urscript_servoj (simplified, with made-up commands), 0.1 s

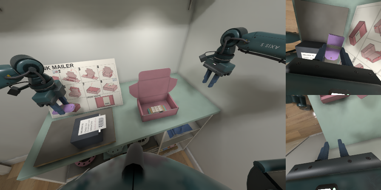R joints 115 58 -113 85 -77 90 -77, 499 -374 201, 0 0 -100, 98 19 0, 30. L joints 86 69 -82 108 -91 95 -44, 425 346 145, 0 1 -100, 99 14 0, 43. Torso joints 360. Base. Camera 112 -6 494, 73 -5 -68, -7 -100 0
right: servoj([2.0122, 1.0037, -1.9756, 1.4809, -1.3391, 1.5681, -1.3361])
right: rq_move(186)
left: servoj([1.5005, 1.2128, -1.4273, 1.8793, -1.5810, 1.6604, -0.7617])
left: rq_move(154)
set_torso([0.360])
set_base([0.000, 0.000, 0.0000])

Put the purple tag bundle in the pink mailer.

right: servoj([2.0138, 1.0037, -1.9749, 1.4800, -1.3381, 1.5697, -1.3369])
left: servoj([1.4956, 1.0895, -1.4185, 1.9271, -1.5810, 1.6727, -0.5864])
left: rq_move(161)
